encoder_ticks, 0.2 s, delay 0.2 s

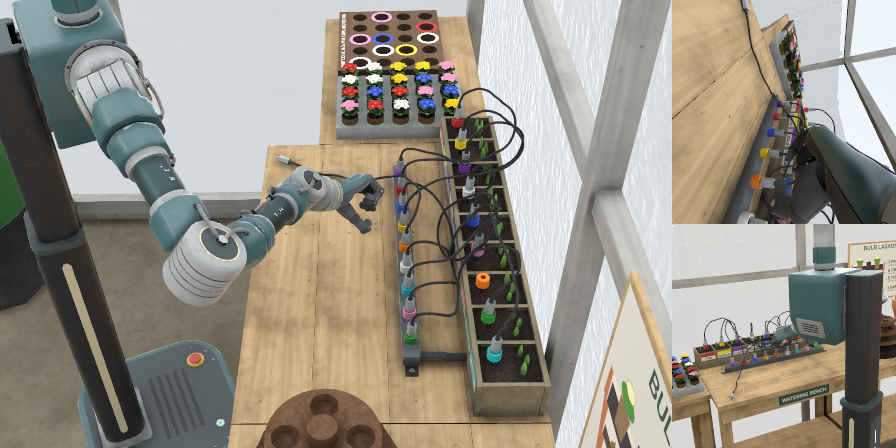R joints 14 74 -47 122 8 -32 13, 487 -256 108, 56 -32 -76, 58 81 9, 15, tips 17 26 106, 17 68 108, 6 43 74, -10 40 67, -21 39 60. Torso joints 763. Base. Camera -40 -1353 1192, 28 69 -67, 92 -40 -3
2209,2885,1519,3437,2134,1687,2198,15,17,26,106,17,68,108,6,43,74,-10,40,67,-21,39,60,763,0,0,2048

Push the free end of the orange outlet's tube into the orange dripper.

2203,2894,1523,3458,2131,1674,2206,15,17,25,107,17,68,108,6,43,75,-10,40,67,-21,39,60,763,0,0,2048
